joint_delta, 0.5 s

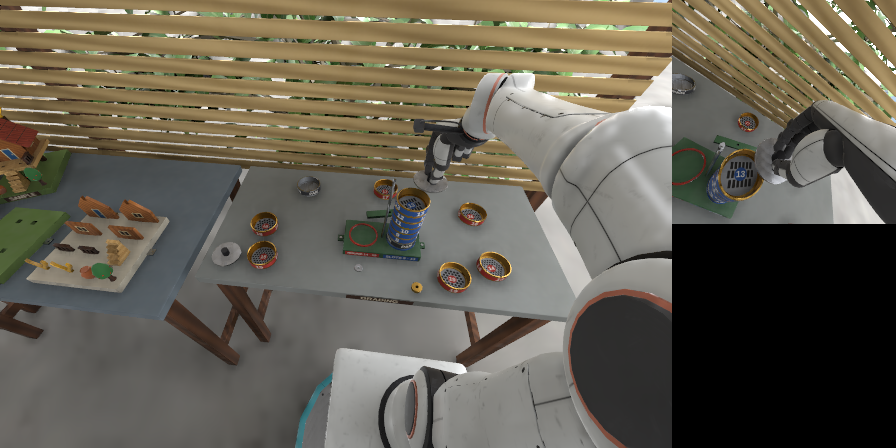R joints 6 -8 115 -7 41 -17, 590 -25 281, 2 -1 -100, 100 -3 2, 11, tips 22 49 176, 33 83 178, 9 81 178, -15 60 80, -31 60 72. Torso joints 475. Base. Camera 17 166 736, 63 8 -77, 12 -99 0

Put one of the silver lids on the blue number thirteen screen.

R448443574472491553489t501516495i499493498m499492496r500500500l501500500 B500500500
